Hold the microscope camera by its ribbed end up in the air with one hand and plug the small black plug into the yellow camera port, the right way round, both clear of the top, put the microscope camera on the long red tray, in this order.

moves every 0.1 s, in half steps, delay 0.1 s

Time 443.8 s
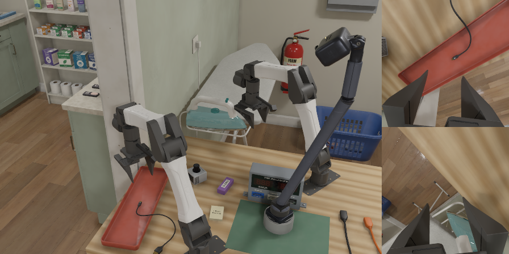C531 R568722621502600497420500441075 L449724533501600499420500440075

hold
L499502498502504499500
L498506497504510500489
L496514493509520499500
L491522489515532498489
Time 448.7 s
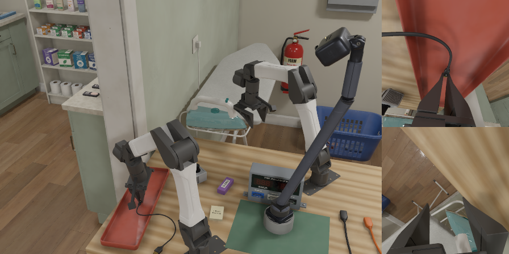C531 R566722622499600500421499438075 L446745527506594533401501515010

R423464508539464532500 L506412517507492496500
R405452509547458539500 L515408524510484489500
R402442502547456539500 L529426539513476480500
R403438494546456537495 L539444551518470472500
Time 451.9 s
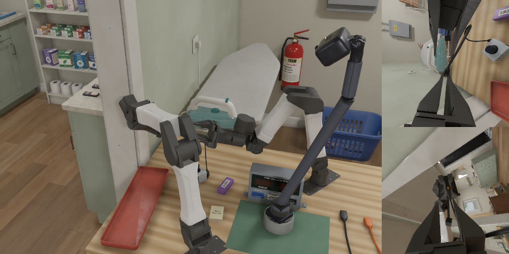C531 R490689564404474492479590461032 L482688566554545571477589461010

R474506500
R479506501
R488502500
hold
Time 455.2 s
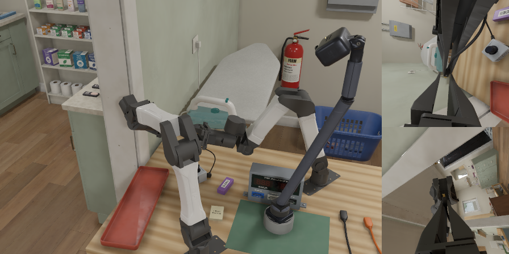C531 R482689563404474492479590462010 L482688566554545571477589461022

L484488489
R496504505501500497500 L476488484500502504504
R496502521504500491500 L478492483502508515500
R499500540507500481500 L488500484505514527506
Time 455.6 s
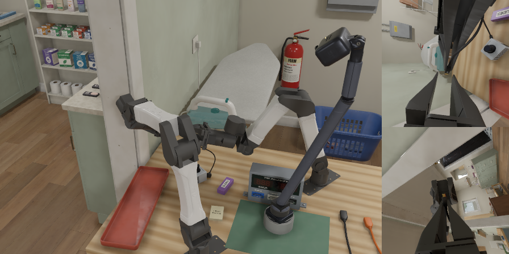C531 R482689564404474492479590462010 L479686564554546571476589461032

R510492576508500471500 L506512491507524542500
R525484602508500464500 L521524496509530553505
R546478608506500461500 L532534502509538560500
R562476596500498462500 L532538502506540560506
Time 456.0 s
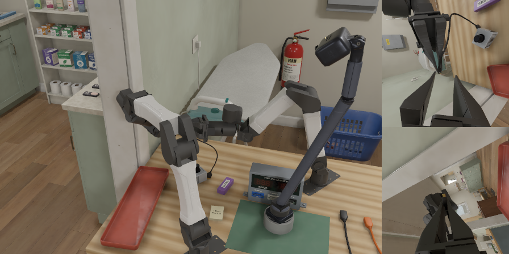C531 R483691577401495491498594466010 L480688562550556566448580471043

R585476584493496462500 L526540500506544560500
R603476572490494464500 L523542500505548561505
R615472553486496469500 L520546497501552558500
R615468535481496474500 L518548496497552556505
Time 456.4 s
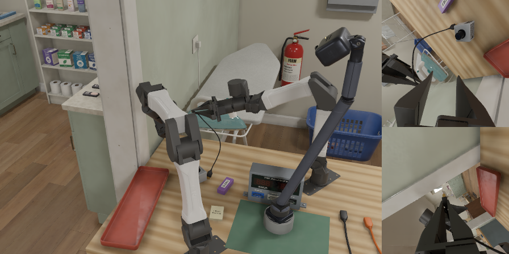C531 R499688595403522488524590464010 L486696562541573555415552495054

R618468516477498479500 L515552493495554553500
R622468500475498482500 L514556492490560553506
R608470488475498487500 L514560489487562551500
R586472482479498492500 L513560487483562548505
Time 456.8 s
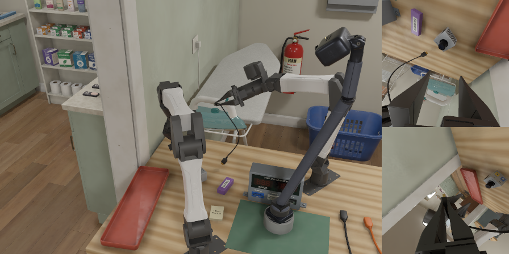C531 R522684600408536483540578452010 L489705561529588539406518529065

R556478484486498497500 L510556486482562544500
R532484487493500500500 L509554488479560539505
R512488493497500502500 L506556487476554534500
L505560490476548529500
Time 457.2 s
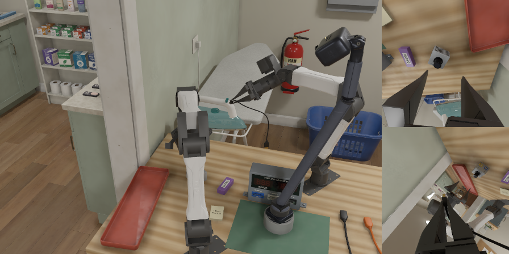C531 R535681597410539478544570444010 L491716559512597519424497565075

R502494499 L505560490479536520500
L503554493481522512500
L502544496487512506500
L501536497492504503500
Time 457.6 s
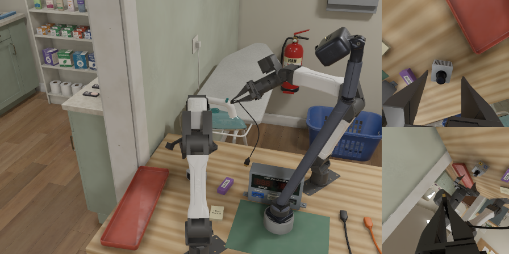C531 R535681597410538478544570444010 L492727558501600504444497582075

L499520498496500500500
L499510498
hold
hold
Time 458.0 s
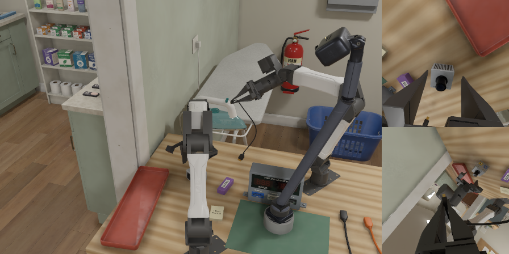C531 R535681597410538478544570444010 L492731557500600501445500583075

hold
hold
hold
hold
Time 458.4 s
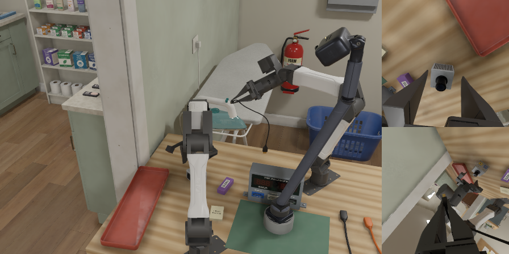C531 R535681597410538478544570444010 L492731557500600501445500583075

hold
hold
hold
hold
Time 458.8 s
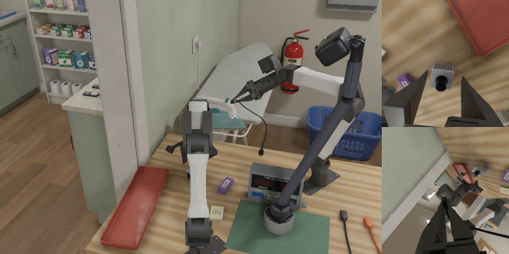C531 R535681597410538478544570444010 L492731557500600500445500583075

hold
hold
hold
hold
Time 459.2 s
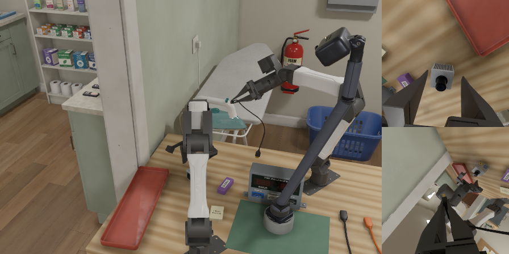C531 R535681597410538478544570444010 L492731557500600500445500583075

hold
hold
hold
L503510501498498501500
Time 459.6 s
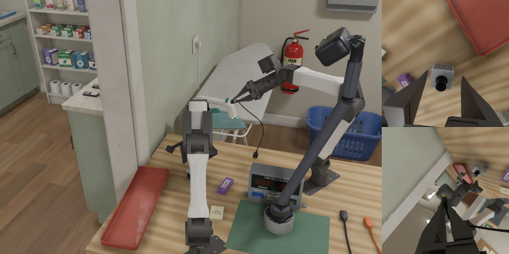C531 R535681597410538478544570444010 L492731557500600500445500583075

L507518500498496501500
L513528502498492501500
L517536501498490501500
L513546502498490501500
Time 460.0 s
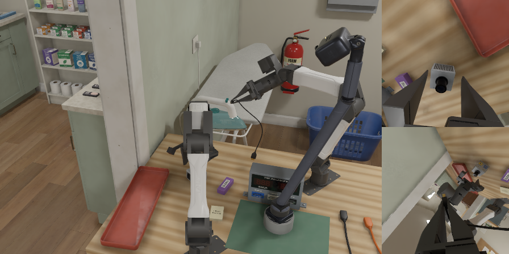C531 R535681597410538478544570444010 L494734558500600500443500582075

L504550500
L500544500
L499534498
L497522499
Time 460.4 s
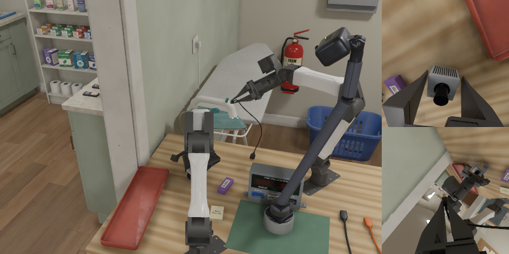C531 R535681597410538478544570444010 L495742558500600500439500579075

L499514498
hold
hold
hold
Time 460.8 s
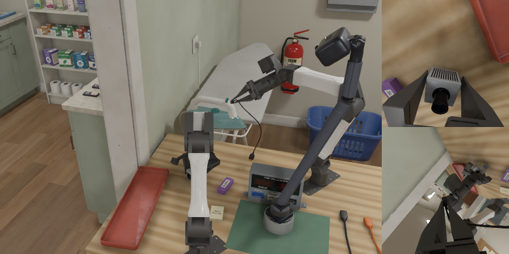C531 R535681597410538478544570444010 L495745558500600500439500580075

L499506498498500501460
L499506498498500501460
L499504498498500501460
L498504501501500502490
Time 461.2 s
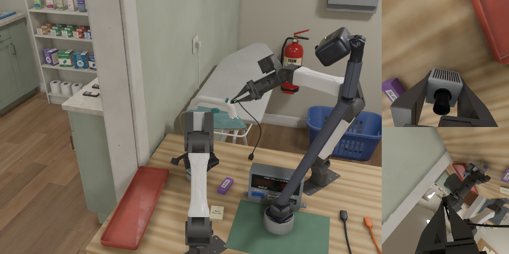C531 R535681597410538478544570444010 L495745558500600499439501579060

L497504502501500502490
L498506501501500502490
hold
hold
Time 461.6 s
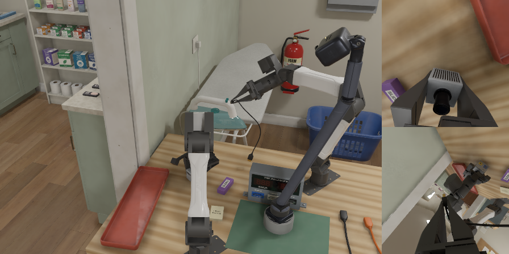C531 R535681597410538478544570444010 L495745558500600500439500579060

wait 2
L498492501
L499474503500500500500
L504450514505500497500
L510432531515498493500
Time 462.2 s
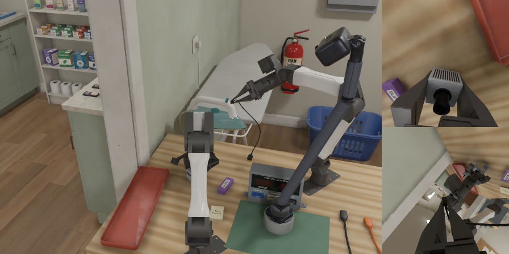C531 R535681597410538478544570444010 L495744557500600498439502579060

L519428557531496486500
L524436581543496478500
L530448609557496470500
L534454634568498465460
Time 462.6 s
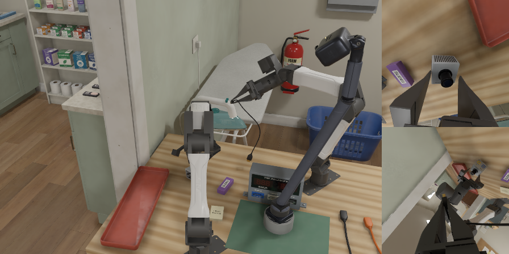C531 R535681597410538478544570444010 L498733565509599512437496578056

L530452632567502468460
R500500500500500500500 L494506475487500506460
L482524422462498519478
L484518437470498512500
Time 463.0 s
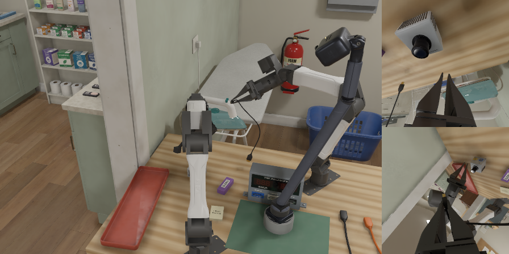C531 R535681597410538478544570444010 L503727582523589540435483574000

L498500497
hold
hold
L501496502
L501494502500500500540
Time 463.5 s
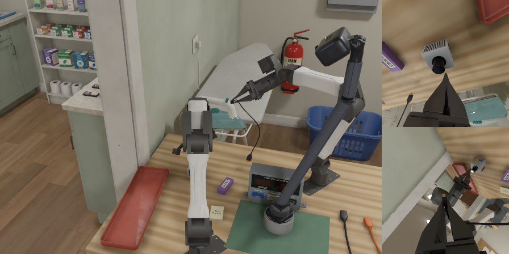C531 R535681597410538478544570444010 L501730574518594527435490576000

L496488498497494499540
L493484488493488500540
L492486468484476501528
L486486459478466502522
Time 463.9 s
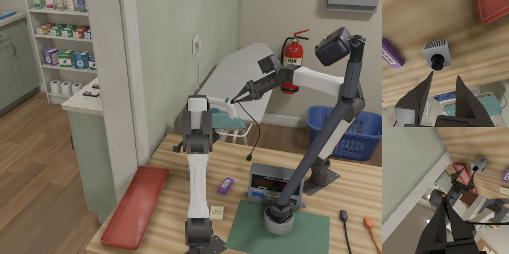C531 R535681597410538478544570444010 L500727573516595527431491572062

L481494458476456503500
L479504462477456505500
L483520468483464503500
L487530480489476502500
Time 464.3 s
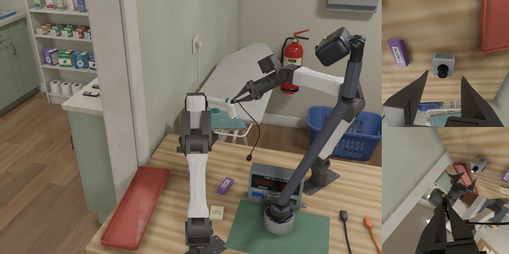C531 R535681597410538478544570444010 L497726565508598516414499551075

L494532490494488501500
L497526495
L496516498
L496510498
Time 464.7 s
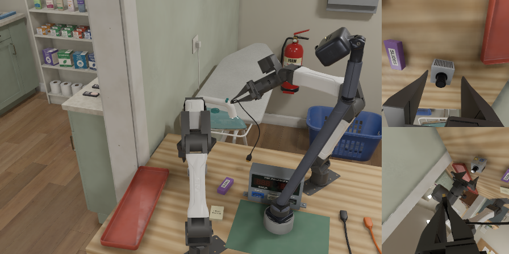C531 R535681597410538478544570444010 L496731563507599513411500545075

hold
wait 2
L502508503
L508514505
L510524508498498501500
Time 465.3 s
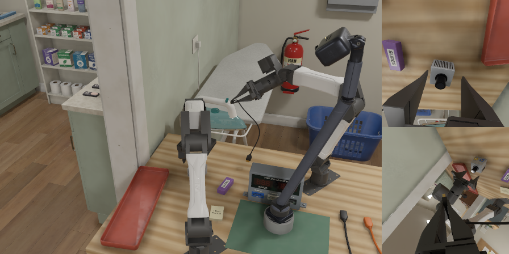C531 R535681597410538478544570444010 L496732563507599513411500545075

L515534509498498501500
L515544509498498501500
L510548505498498501500
L504544502
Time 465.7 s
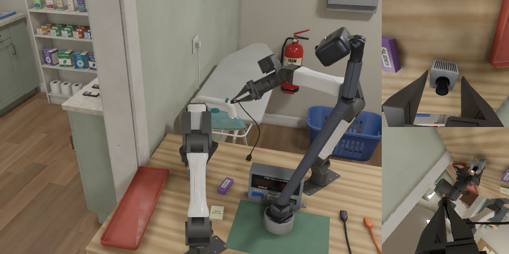C531 R535681597410538478544570444010 L499738565506599513410500544075

L500534500
L500522500
L502514499
hold
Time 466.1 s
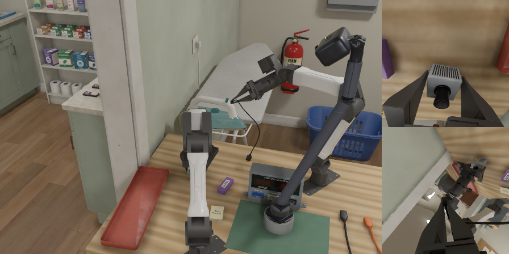C531 R535681597410538478544570444010 L499744565506599513410500543075

hold
L501506497
L501506497498500501460
L498506497498500501460
L499506498498500501460
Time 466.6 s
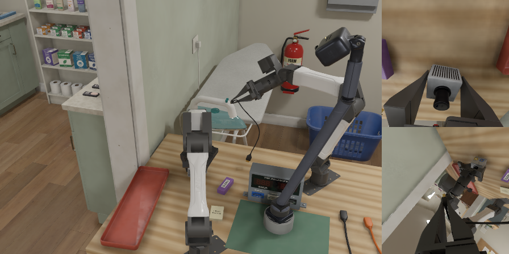C531 R535681597410538478544570444010 L499744565507599513410500543062

L502506499498500501490
L497506499499500503490
L497506499499500503490
L499506498
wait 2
L497494499
L499480503500500500500
L506454513503500498500
L512432530513502494500
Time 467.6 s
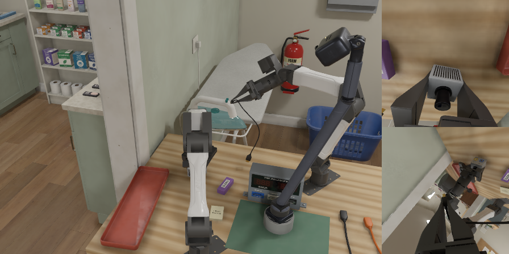C531 R535681597410538478544570444010 L499743565507599511410501543060

L516424553525502491500
L525428571534504486500
L531428600548508479500
L538426627561512477500
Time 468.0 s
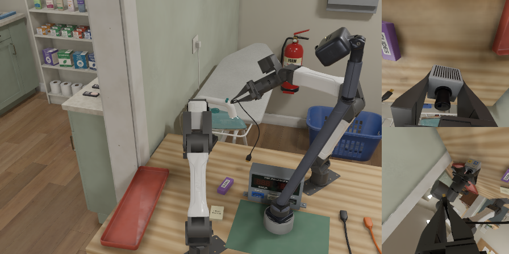C531 R535681597410538478544570444010 L502733573512597522410501544060

L541424635567514475500
L537416628567516475500
L535406622570520476500
L536394616573522478500
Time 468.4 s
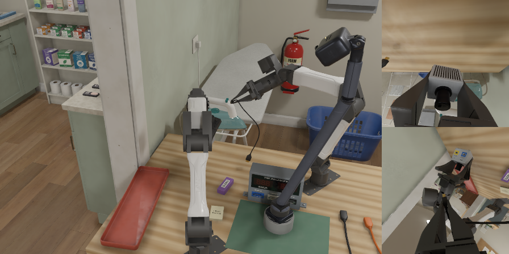C531 R535681597410538478544570444010 L509722595530579554414498551060

L538388603573526481500
L539386589572528484500
L538384577576532486500
L538390566578534489500
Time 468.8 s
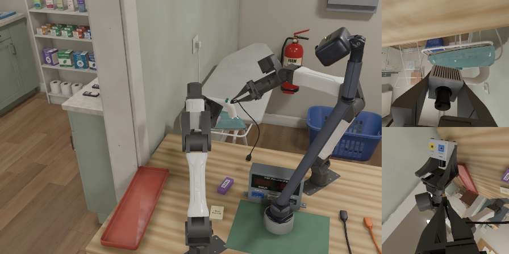C531 R535681597410538478544570444010 L516707615549546574422485561060

R503496501501500502500 L536404546576536493500
R503494501502502503500 L531420528572538498500
R504490502503504505500 L530440507572542503500
R503490508504506507500 L530454488574542506500
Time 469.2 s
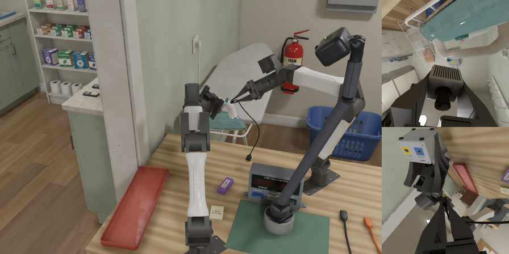C531 R535680597410538478543571444010 L523695624568510573435462566060

R498496513505504509500 L529474470570540511500
R497506518504504507500 L522486460562534513500
R495514522 L516490462552526512500
R490516522 L512490467541518510500
